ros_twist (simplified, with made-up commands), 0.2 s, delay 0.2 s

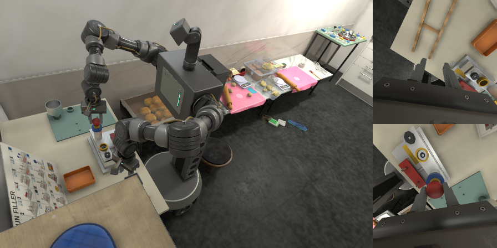R 510 -75 233, 0 0 -100, 94 -34 0, 37. L 485 253 202, 0 0 -100, 43 -90 0, 41. Base. Camera 684 779 1118, -48 -52 -71, -83 53 17

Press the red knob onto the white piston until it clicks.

right_twist: {linear: {x: 0.000, y: 0.001, z: 0.003}, angular: {x: 0.02, y: -0.02, z: -0.02}}
right_gripper: {position: 0.052}
left_twist: {linear: {x: 0.000, y: 0.000, z: 0.000}, angular: {x: 0.00, y: 0.00, z: 0.00}}
left_gripper: {position: 0.041}
cmd_vel: {linear: {x: 0.000, y: 0.000}, angular: {z: 0.00}}
